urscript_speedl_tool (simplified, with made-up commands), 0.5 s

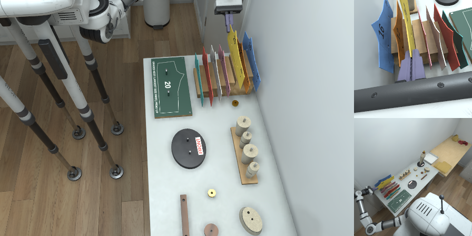R 230 819 944, 8 53 -84, -100 -1 -10, 1. Base. Camera 1010, 1 85 52, 100 -1 0

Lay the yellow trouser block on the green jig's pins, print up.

speedl(in_tool([0.023, 0.165, -0.012, -0.39, -0.03, -0.68]), a=5)
rq_move(254)
set_base([0.000, 0.000, 0.000])
